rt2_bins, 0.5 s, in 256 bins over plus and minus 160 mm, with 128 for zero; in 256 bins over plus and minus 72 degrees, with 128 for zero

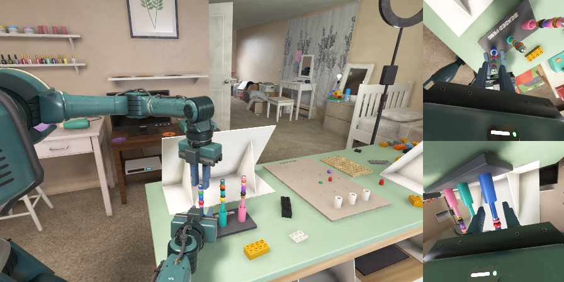R 474 126 81, 39 89 -22, -92 40 0, 40. L 473 129 175, 0 0 -100, 69 -73 0, 24. Base. Camera 359 -414 504, 24 91 -35, 96 -26 -1

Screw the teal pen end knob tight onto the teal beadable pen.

0 123 116 128 128 128 128 163 128 128 135 128 128 157 199 128 128 128
